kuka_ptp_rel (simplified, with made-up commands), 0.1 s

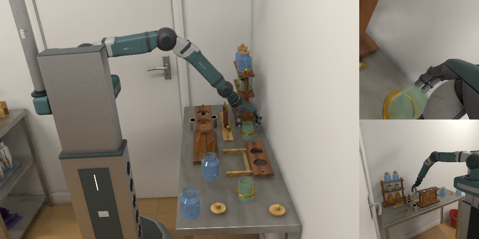R joints 82 77 65 1 0, 173 -691 79, 0 0 -100, 15 -99 0, 67, tips 15 6 125, 24 88 125, 6 87 125. Torso joints 781. Base. Camera -1315 -474 847, 90 7 -43, 4 -100 -9

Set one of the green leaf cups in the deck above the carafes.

GRIP(64.9)
SET_thumb({thumb_x -0.1, thumb_y 2.2, thumb_z 0.0})
SET_index({index_x 0.0, index_y -2.6, index_z 0.0})
SET_middle({middle_x 0.0, middle_y -2.6, middle_z 0.0})
